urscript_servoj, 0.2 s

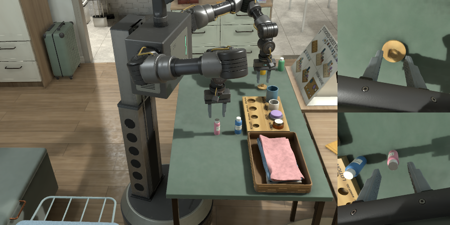R joints 104 8 -106 136 -70 0 -76, 333 -88 113, 0 0 -100, -92 -39 0, 51. L joints 103 52 -123 111 -66 -1 75, 463 379 52, 0 0 -100, -95 -31 0, 40. Torso joints 727. Base. Camera 696 -1444 1081, -34 76 -56, 93 37 -6
servoj([1.8192, 0.1326, -1.8472, 2.3819, -1.2276, 0.0013, -1.3276]) # right
rq_move(137) # right
servoj([1.7956, 0.9048, -2.1421, 1.9406, -1.1527, -0.0091, 1.3054]) # left
rq_move(163) # left
set_torso([0.727])
set_base([0.000, 0.000, 0.0000])

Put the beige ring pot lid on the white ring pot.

servoj([1.8182, 0.1328, -1.8479, 2.3817, -1.2277, 0.0001, -1.3280]) # right
servoj([1.7697, 0.8900, -2.1713, 1.9219, -1.1082, -0.0304, 1.2982]) # left
rq_move(170) # left
set_base([0.000, 0.000, -0.0003])
